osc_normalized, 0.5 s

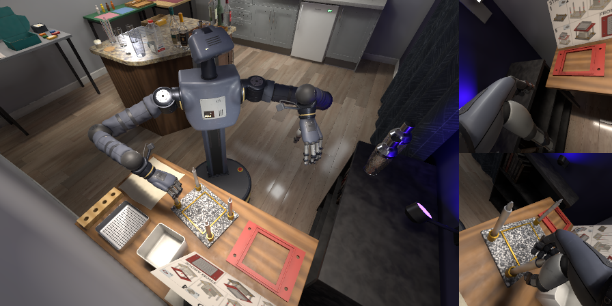R 453 -243 167, 0 0 -100, 39 92 0, 36, tips 15 21 124, 21 73 126, 4 72 125, -13 73 122, -28 75 109. L 478 305 315, 0 0 -100, -100 0 0, 96, tips 15 12 123, 21 -106 124, 4 -106 125, -13 -107 122, -28 -104 102. Base. Camera 972 -70 950, -65 11 -75, 19 98 -2

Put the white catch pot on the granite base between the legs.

[-0.002, 0.003, 0.212, 0.000, 0.000, 0.000, 0.25, 0.000, 0.000, 0.000, 0.000, -0.007, 0.000, 0.000, 0.000, 0.000, 0.000, 0.000, 0.000, 0.000, 0.000, 0.000, 0.000, 0.000, 0.000, 0.000, 0.000, 0.000, -1.00, 0.000, 0.000, 0.000, 0.000, 0.000, 0.000, 0.000, 0.000, 0.000, 0.000, 0.000, 0.000, 0.000, 0.000, 0.000, 0.000, 0.000, 0.000]
